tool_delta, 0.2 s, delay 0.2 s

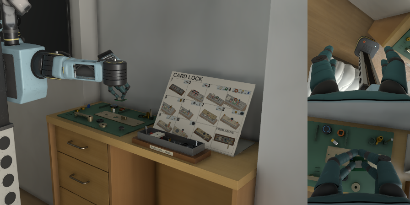R -156 475 1823, 26 86 44, 85 1 -52, 0, tips 19 -8 129, 19 6 127, -19 14 130, -19 -15 130. L -727 356 2019, 0 100 0, 98 0 -18, 112, tips 19 66 131, 19 -66 131, -19 -66 131, -19 66 131. Base. Camera 613, 0 27 96, 100 0 0

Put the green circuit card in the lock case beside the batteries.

R455628471469499552505t500496501i500504502m500496499r500504499 L500500500500500500500 B500500500
